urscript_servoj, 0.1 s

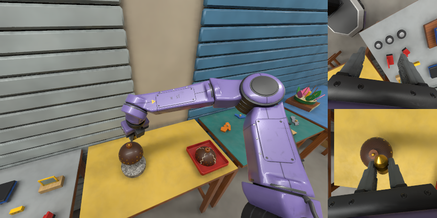R joints 131 36 59 109 80 77 37, 529 -113 1061, 35 4 -93, 14 -99 0, 27. L joints 145 101 58 136 -20 -147 54, 322 361 1055, 0 0 -100, 71 71 0, 70. Torso joints 750. Base. Head -29 36. Camera 128 -42 1483, 71 -39 -58, -48 -88 0
servoj([2.2893, 0.6238, 1.0236, 1.8948, 1.4000, 1.3363, 0.6378]) # right
rq_move(183) # right
servoj([2.5273, 1.7575, 1.0208, 2.3678, -0.3552, -2.5572, 0.9367]) # left
rq_move(65) # left
set_torso([0.750])
set_base([0.000, 0.000, 0.0000])
set_head([-0.4991, 0.6205])

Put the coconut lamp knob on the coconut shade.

servoj([2.3159, 0.6713, 0.9896, 2.0481, 1.1607, 1.1940, 0.9083]) # right
rq_move(208) # right
set_base([0.000, 0.000, 0.0005])
